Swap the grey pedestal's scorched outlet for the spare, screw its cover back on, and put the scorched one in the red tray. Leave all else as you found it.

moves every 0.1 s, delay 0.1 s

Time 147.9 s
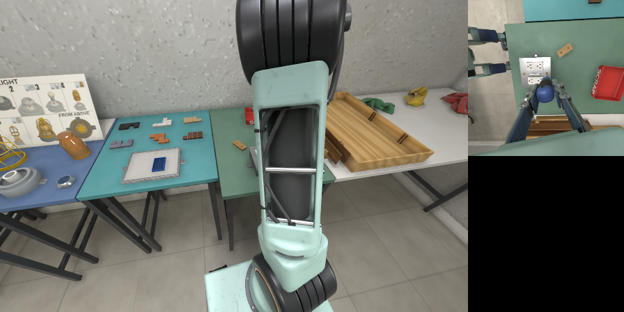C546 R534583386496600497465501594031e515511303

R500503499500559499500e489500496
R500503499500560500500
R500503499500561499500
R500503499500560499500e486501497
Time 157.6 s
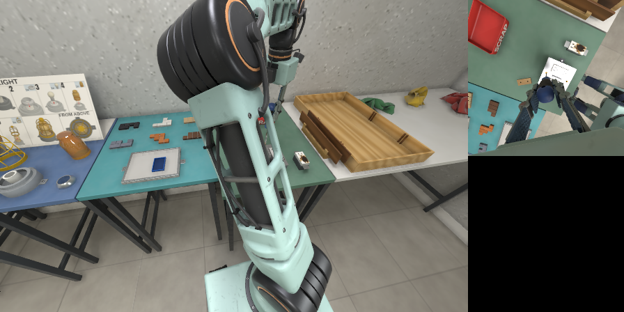C546 R533583385501600504581501441031e497515302

R502500500499441500500
R502500501499441500500
R502500501500440500500e516497501
R502500501500441500500
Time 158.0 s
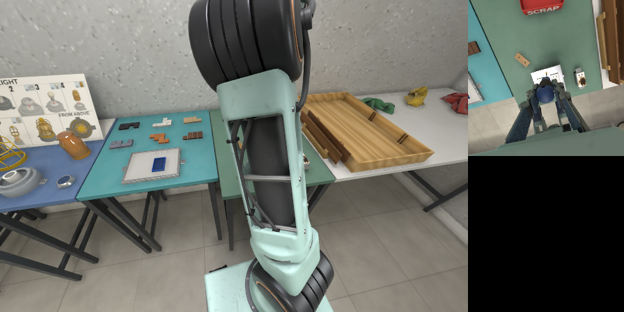C546 R534583385498600503597501526031e506511300

R501500501500441499500
R501500501500441499500
R501500502500442500500e507500505
R500500502500441499500
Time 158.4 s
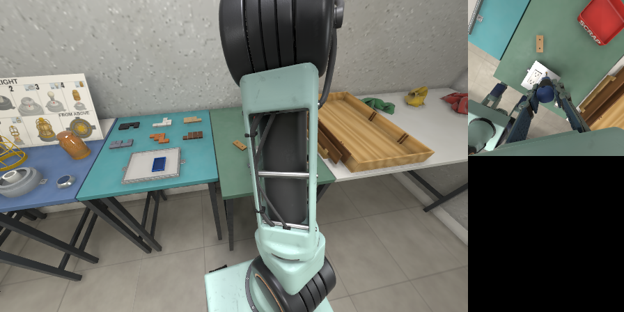C546 R534583386496600501541501591031e512510301

R499501502500443499500
R500500501500455499500
R500501501500471500500
R500503500500485500500
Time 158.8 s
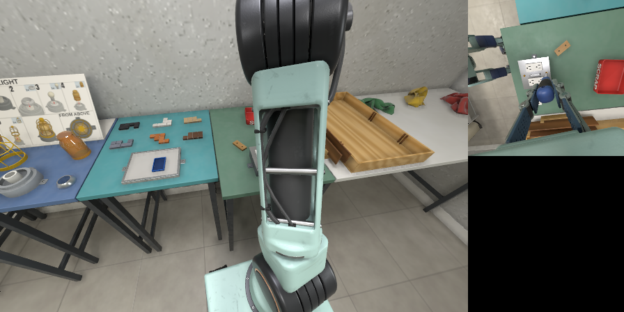C546 R534583386497600498464501593031e515511303

R500505500500497500500
R500504500500509499500
R500503500500521499500
R501503499500538500500e492501499
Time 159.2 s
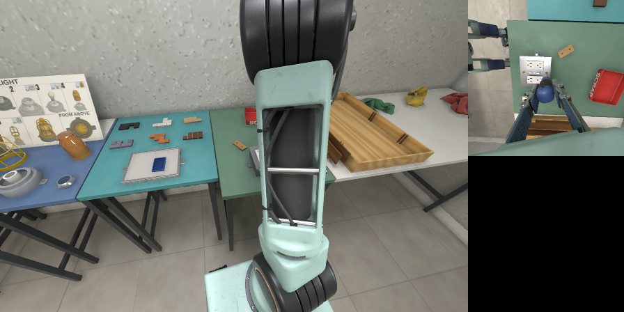C546 R534583387497600498456501590031e515510303

R501503499500553500500
R500503499500559499500
R500503499500560499500
R500503499500560500500e488501497
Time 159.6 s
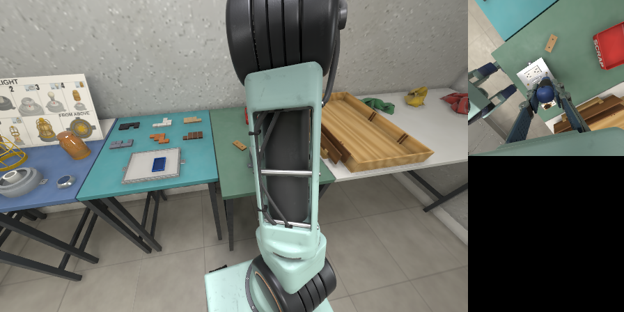C546 R534583386496600500523501597031e513510302

R500503499500561500500
R498503499500561499500
R498503499500561499500e482504500
R499503500500561500500
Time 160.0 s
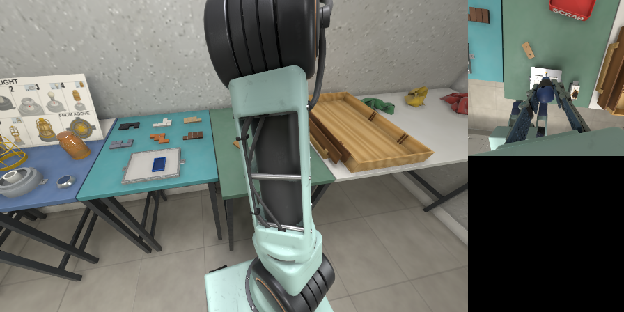C546 R534583385497600503590501544031e508510300

R499503500500560500500
R499503500500561499500e475511508
R498503501500561499500
R498503501499560499500
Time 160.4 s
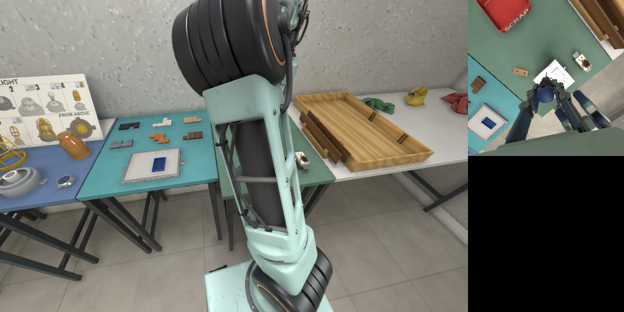C546 R533584385500600505591502458031e500513301

R499503501500561499500e474520516
R499502501500561499500
R499502502500560499500e476523519
R500502502500560500500
